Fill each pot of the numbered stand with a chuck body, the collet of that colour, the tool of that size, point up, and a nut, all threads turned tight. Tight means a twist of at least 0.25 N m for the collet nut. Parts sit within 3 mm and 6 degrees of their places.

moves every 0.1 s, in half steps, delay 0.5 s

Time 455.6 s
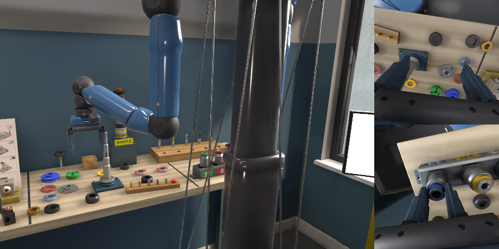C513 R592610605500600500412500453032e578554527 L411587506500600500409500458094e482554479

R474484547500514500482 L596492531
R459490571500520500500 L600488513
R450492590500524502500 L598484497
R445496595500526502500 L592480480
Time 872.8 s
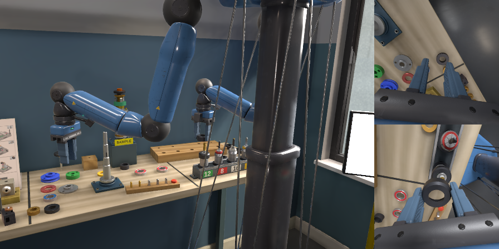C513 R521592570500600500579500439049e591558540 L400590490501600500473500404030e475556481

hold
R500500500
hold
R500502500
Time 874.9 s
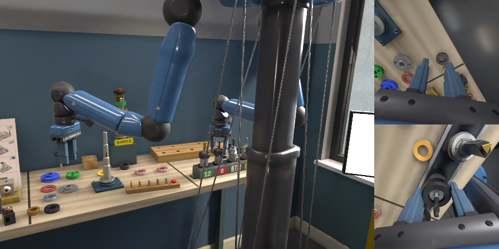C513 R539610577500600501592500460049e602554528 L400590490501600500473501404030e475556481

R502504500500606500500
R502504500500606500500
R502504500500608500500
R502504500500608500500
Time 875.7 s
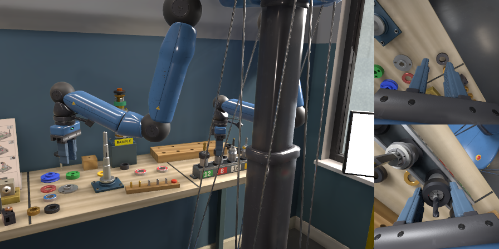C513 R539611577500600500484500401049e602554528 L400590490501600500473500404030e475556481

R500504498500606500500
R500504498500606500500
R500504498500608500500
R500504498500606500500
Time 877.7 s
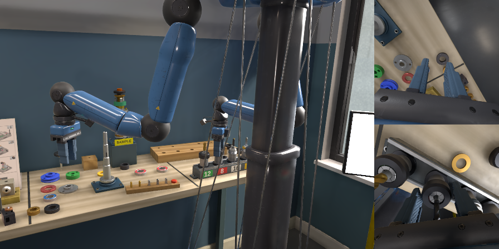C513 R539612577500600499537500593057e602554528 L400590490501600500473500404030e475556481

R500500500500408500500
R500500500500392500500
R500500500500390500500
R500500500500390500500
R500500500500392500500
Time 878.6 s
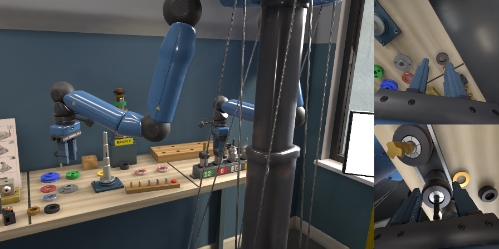C513 R539611577500600500463500593057e602554528 L400590490501600500473500404030e475556481

R500500500500390500500
R500500500500390500500
R500500500500390500500
R502500500500390500500
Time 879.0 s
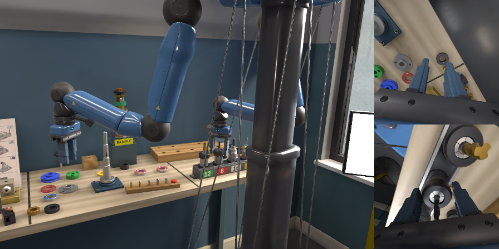C513 R539611577500600500406500535057e602554528 L400590490501600500473500404030e475556481

R502500500500392500500
R500500500500392500500
R500500500500390500500
R500500500500390500500
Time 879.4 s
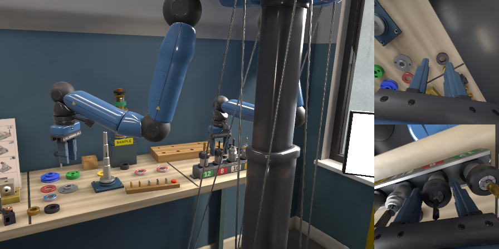C513 R539611577500600500411500454057e602554528 L400590490501600500473500404030e475556481

R500500500500390500500
R500498500500392500500
R500498500500392500500
R500500500500390500500
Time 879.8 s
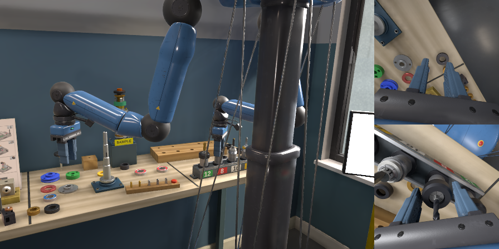C513 R539611577500600500474500403057e602554528 L400590490501600500473500404030e475556481

R500500500500390500500
R500500500500390500500
R500500500500390500500
R500500500500394500460
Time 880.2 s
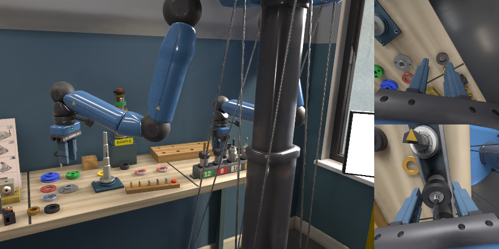C513 R539611577500600500554500416057e602554528 L400590490501600500473500404030e475556481

R500500500500406500460
R500500500500424500460
R500498500500456500500
R500498500500484500500
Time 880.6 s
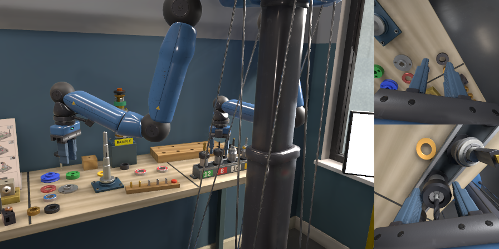C513 R539611577500600500599500484057e602554528 L400590490501600500473500404030e475556481

R500500500500498500460
R500500500500500500490
R500500500500500500490
R500500500500500500490
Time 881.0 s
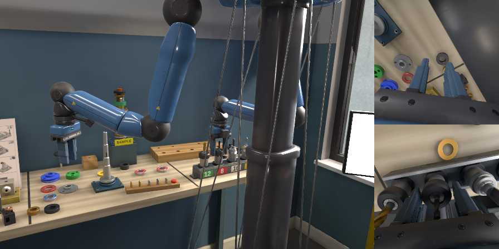C513 R539611577500600500586500552057e602554528 L400590490501600500473500404030e475556481

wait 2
R500500500500548500500
R500500500500594500500
R500500500500608500500
R500500500500608500500
R500500500500608500500
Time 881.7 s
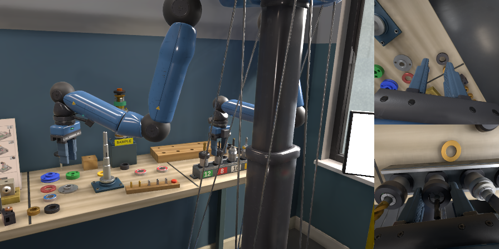C513 R539611577500600500582500558049e602554528 L400590490501600500473500404030e475556481

R500500500500610500500
R500500500500610500500
R500500500500610500500
R500500500500608500500
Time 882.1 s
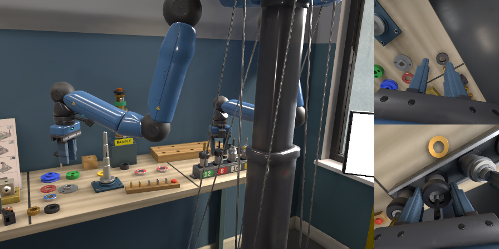C513 R539611577500600500600500506049e602554528 L400590490501600500473500404030e475556481

R500500500500610500500
R500500500500610500500
R500500500500610500500
R500500500500610498500
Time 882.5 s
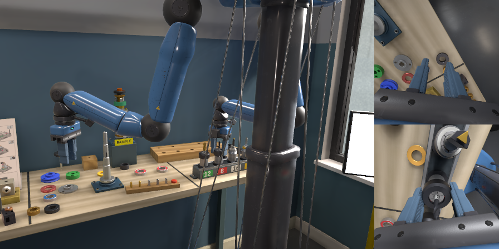C513 R539611577500600500571500430049e602554528 L400590490501600500473500404030e475556481

R500500500500608498500
R500500500500608500500
R500500500502610500500
R500500500502610500500
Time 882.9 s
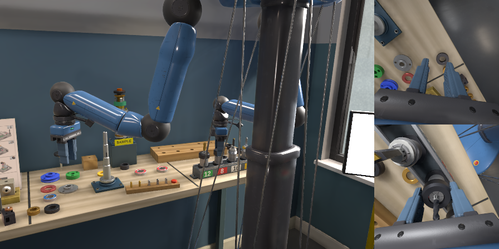C513 R539612577500600500496500400049e602554528 L400590490501600500473500404030e475556481

R500500500500610500500
R500500500500610500500
R500500500500608498500
R500500500500610500500
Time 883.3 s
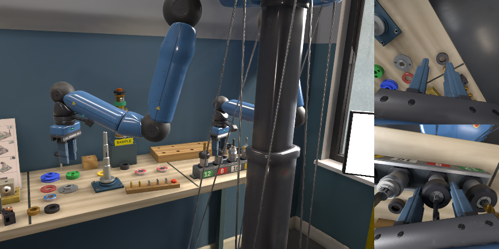C513 R539612577500600500424500435049e602554528 L400590490501600500473500404030e475556481

R500500500500610500500
R500500500500610498500
R500500500500610500500
R500500500500610500500
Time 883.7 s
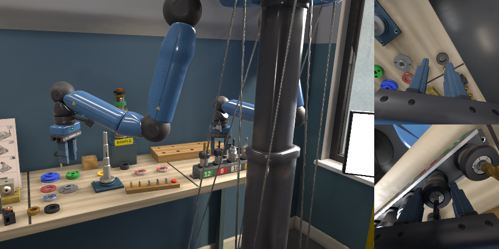C513 R539612577500600500401500513049e602554528 L400590490501600500473500404030e475556481

R500500500500606498510
R500500500500594500508
R500500500500576500500
R500500500500546500500
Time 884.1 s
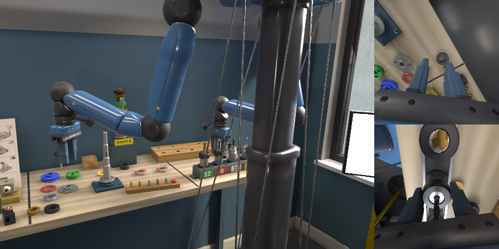C513 R539612577500600500443500582049e602554528 L400590490501600500473500404030e475556481

hold
hold
hold
hold
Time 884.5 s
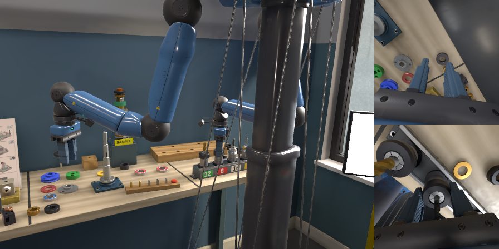C513 R539612577500600500517500598049e602554528 L400590490501600500473500404030e475556481

hold
R500498500500454500500
R500498500500408500500
R500500500500392500500
R500500500500390500500
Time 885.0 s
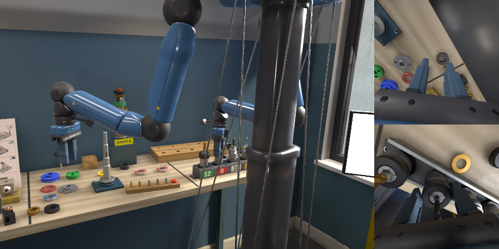C513 R539612577500600500537500593057e602554528 L400590490501600500473500404030e475556481

R502500500500390500500
R502500500500390500500
R500500500500390500500
R500500500500392500500
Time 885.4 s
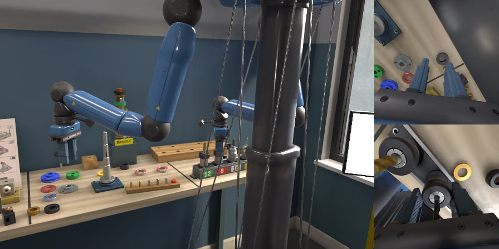C513 R539612577500600500493500600057e602554528 L400590490501600500473500404030e475556481

R500500500500392498500
R500498500500390498500
R500498500498390500500
R500500500498390500500
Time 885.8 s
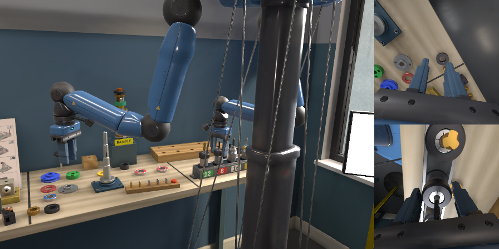C513 R539612577500600500421500562057e603554528 L400590490501600500473500404030e475556481

R500500500500392500500
R500500500500392500500
R500500500500390500500
R500500500500390500500
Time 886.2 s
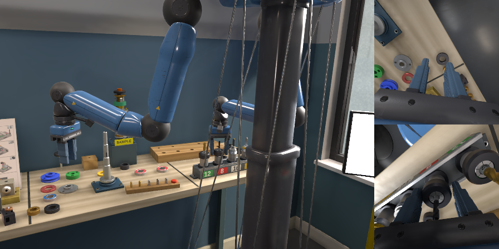C513 R539612577500600500401500483057e602554528 L400590490501600500473500404030e475556481

R500500500500392500500
R500498500500392500500
R500498500500390500500
R500500500500390500500
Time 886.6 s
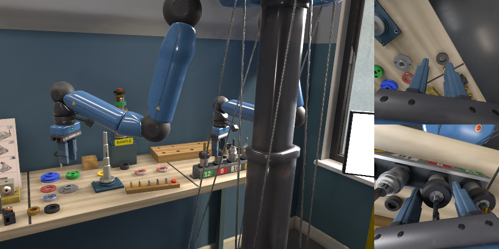C513 R539612577500600500446500416057e602554528 L400590490501600500473500404030e475556481

R500500500500392500500
R500500500500390500500
R500500500500390500500
R502500500500390500500
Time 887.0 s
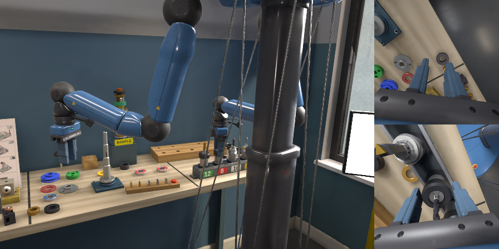C513 R539612577500600500526500403057e602554528 L400590490501600500473500404030e475556481

R502500500500390500500
R500498500500394500460
R500498500500406500460
R500500500500424500460
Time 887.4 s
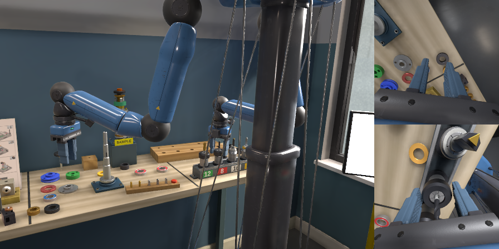C513 R539612577500600500589500454057e602554528 L400590490501600500473500404030e475556481

R500500500500456500500
hold
R500500500500498500490
R500500500500500500490
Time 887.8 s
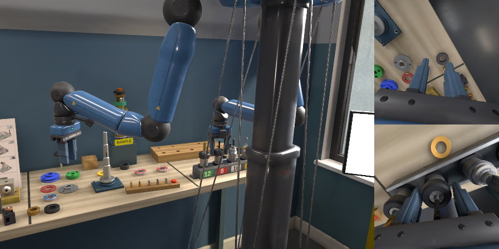C513 R539612577500600500595500533057e602554528 L400590490501600500473500404030e475556481

R500500500500500500490
hold
hold
hold
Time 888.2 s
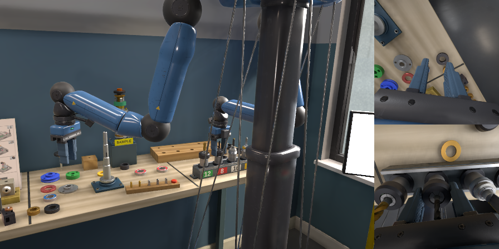C513 R539612577500600500582500557049e602554528 L400590490501600500473500404030e475556481

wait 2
R500500500500546500500
R500500500500592500500
R500500500500608500500
R500500500500610500500
R500500500500610500500
R500500500500610500500
R500500500500610500500
R500500500500610500500
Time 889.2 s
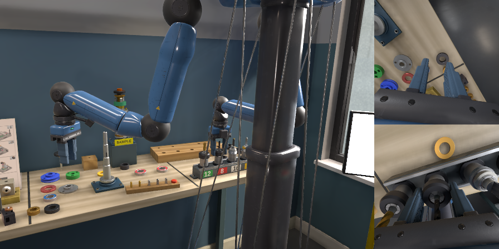C513 R539612577500600500596500527049e602554528 L400590490501600500473500404030e475556481

R500500500500610500500
R500500500500608500500
R500500500502608500500
R500500500502610500500
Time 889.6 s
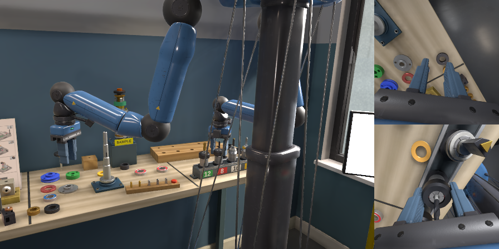C513 R539612577500600500584500446049e602554528 L400590490501600500473500404030e475556481

R500500500500610500500
R500500500500610500500
R500500500502610500500
R500500500500610500500
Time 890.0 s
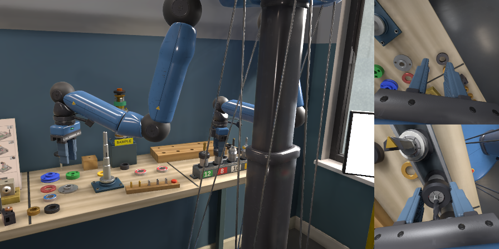C513 R539612577500600500517500402049e602554528 L400590490501600500473500404030e475556481

R500500500500610500500
R500500500502610500500
R500500500500608500500
R500500500500608498500
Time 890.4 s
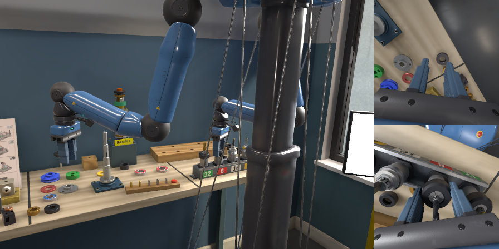C513 R539612577500600500439500421049e602554528 L400590490501600500473500404030e475556481

R500500500500610498500
R500500500500610500500
R502500500500610500500
R500500500500610498500
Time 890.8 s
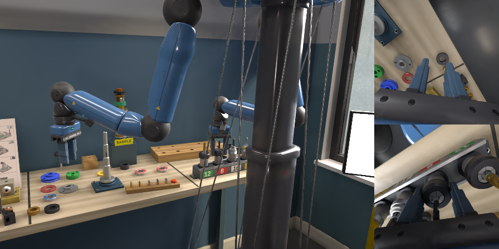C513 R539612577500600500400500493049e602554528 L400590490501600500473500404030e475556481

R500500500500610498500
R500500500500606500510
R500500500500594500508
R500500500500576498500
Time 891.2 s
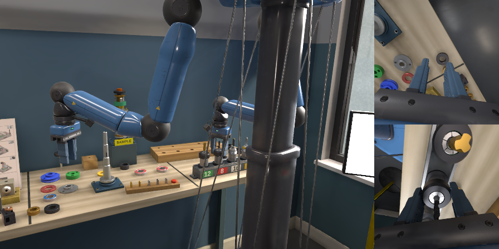C513 R539612577500600500427500568049e602554528 L400590490501600500473500404030e475556481

R500500500500544498500
R500500500500516500500
hold
hold
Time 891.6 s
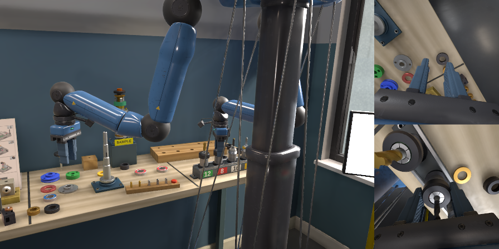C513 R539612577500600500501500600049e602554528 L400590490501600500473500404030e475556481

hold
hold
R500498500500454500500
R500498500500408500500
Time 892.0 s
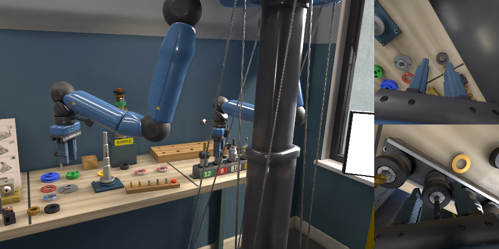C513 R539612577500600500537500593057e602554528 L400590490501600500473500404030e475556481

R500500500500392500500
R502500500500390500500
R502500500498390500500
R500500500498390500500
R500500500500392500500
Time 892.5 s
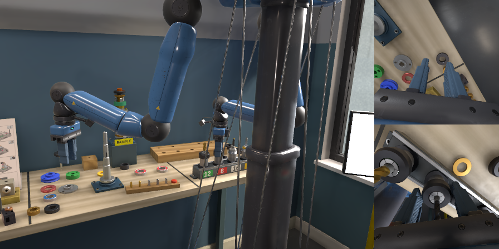C513 R539612577500600500514500599057e602554528 L400590490501600500473500404030e475556481

R500500500500390500500
R500500500500390500500
R500498500500392500500
R500498500500392500500
